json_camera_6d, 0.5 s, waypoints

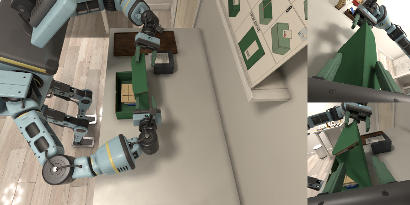R -36 -11 823, -9 -74 66, 100 -6 7, 56. L -40 -190 886, -11 99 -12, -88 -15 -45, 70. Base. Camera 898, 3 -48 -87
{"right": {"position": [-0.036, -0.011, 0.823], "rotation": [0.013, -0.666, -0.746, 0.996, -0.061, 0.071], "gripper": 0.056}, "left": {"position": [-0.040, -0.190, 0.886], "rotation": [0.459, -0.062, -0.887, -0.882, -0.151, -0.446], "gripper": 0.070}, "base": [0.000, 0.000, 0.000]}

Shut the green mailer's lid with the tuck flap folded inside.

{"right": {"position": [-0.086, 0.047, 0.821], "rotation": [0.010, -0.670, -0.742, 0.996, -0.062, 0.070], "gripper": 0.090}, "left": {"position": [-0.039, -0.189, 0.888], "rotation": [0.455, -0.058, -0.889, -0.885, -0.144, -0.444], "gripper": 0.070}, "base": [0.000, 0.000, 0.000]}
